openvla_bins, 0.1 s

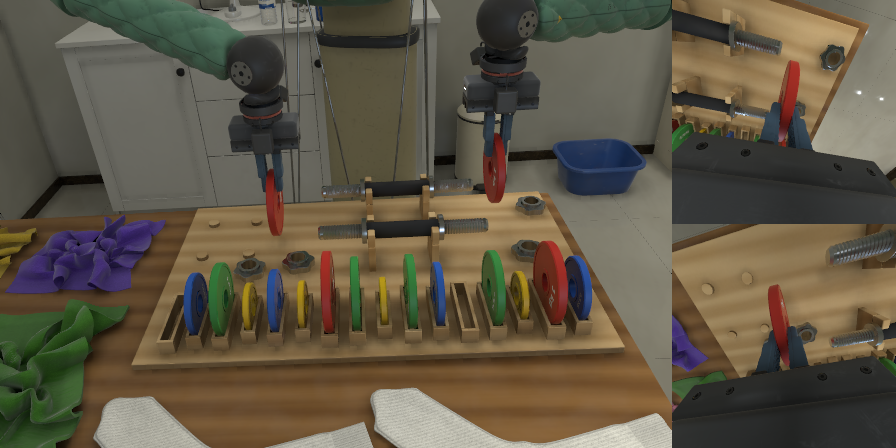R -110 -70 1008, 7 84 54, 100 -5 -5, 12. L 267 -128 970, 7 85 53, 100 -5 -5, 12. Camera 613, -7 -84 -54

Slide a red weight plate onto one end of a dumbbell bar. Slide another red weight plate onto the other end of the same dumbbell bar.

139 124 141 128 128 128 0 129 133 145 129 128 128 1
